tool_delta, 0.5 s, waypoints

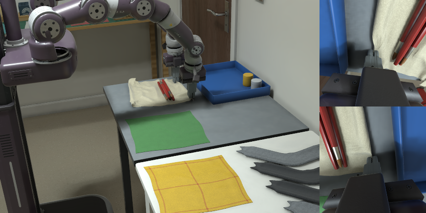R 92 746 1654, -6 98 20, 97 0 26, 2. L 36 752 1831, 1 100 0, -97 1 -26, 2. Base. Camera 766, -2 43 90, 100 5 0

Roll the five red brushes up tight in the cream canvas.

R503493488500497502499 L500507491500500503498 B500500500
